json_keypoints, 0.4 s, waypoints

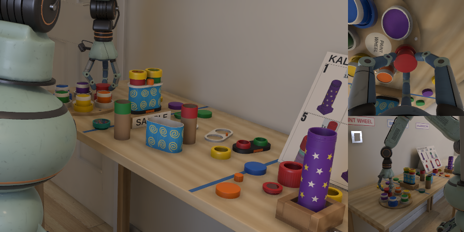R 371 274 57, 1 0 -100, 97 -23 1, 44, tips 0 -31 145, 25 14 145, -26 16 145. Base. Camera -523 -990 451, 66 68 -30, 73 -68 6
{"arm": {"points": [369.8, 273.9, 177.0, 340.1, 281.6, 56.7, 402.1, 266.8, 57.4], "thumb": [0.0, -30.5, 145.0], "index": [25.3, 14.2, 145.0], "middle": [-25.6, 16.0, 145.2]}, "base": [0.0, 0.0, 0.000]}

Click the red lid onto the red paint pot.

{"arm": {"points": [370.5, 274.0, 176.3, 337.8, 281.8, 56.2, 403.8, 266.2, 56.4], "thumb": [0.0, -33.6, 145.2], "index": [27.4, 15.6, 145.3], "middle": [-28.4, 17.7, 145.4]}, "base": [-0.4, -0.3, 0.000]}
